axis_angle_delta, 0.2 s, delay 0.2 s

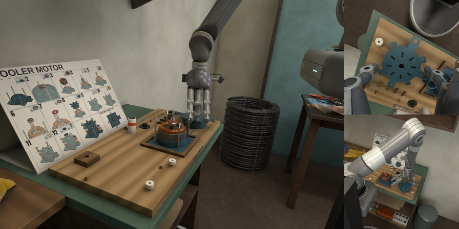R 476 -237 84, -1 0 -100, -30 95 0, 118, tips 0 -72 176, 30 125 157, 0 69 178, -30 124 157. Camera 305 635 379, 28 -90 -34, -95 -32 6

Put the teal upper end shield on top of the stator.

position: -0.1 0.1 -2.1; rotation: -0.25 -0.69 0.68 0.3; gripper: 11.8; thumb: 0.0 0.0 0.0; index: 0.0 0.0 0.0; middle: 0.0 0.0 0.0; ring: 0.0 0.0 0.0
